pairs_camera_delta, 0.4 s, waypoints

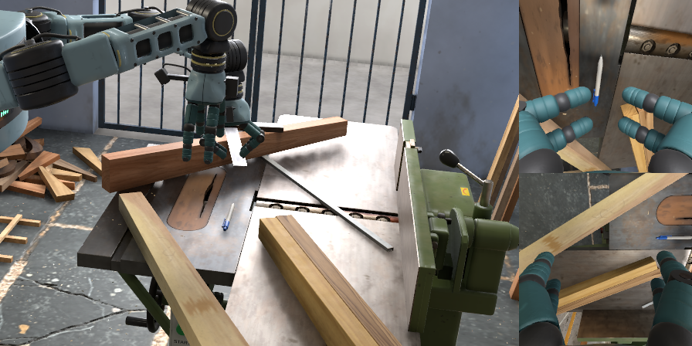R -98 -55 1527, -8 92 39, 11 -38 92, 112, tips 19 -66 131, 19 66 131, -19 66 131, -19 -66 131. L -55 -28 1850, 6 97 25, 100 -6 0, 28, tips 19 23 110, 19 -21 109, -19 -21 109, -19 22 109. Camera 818, 8 -92 -39

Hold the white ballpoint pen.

R: position x=+0 y=+1 z=-1 | L: position x=-6 y=+70 z=-13 rotation rx=+8.4 ry=+4.1 rz=+9.6 grip=-17 thumb thumb_x=+0 thumb_y=-6 thumb_z=-3 index index_x=+0 index_y=+8 index_z=-4 middle middle_x=+0 middle_y=+8 middle_z=-4 ring ring_x=+0 ring_y=-8 ring_z=-4
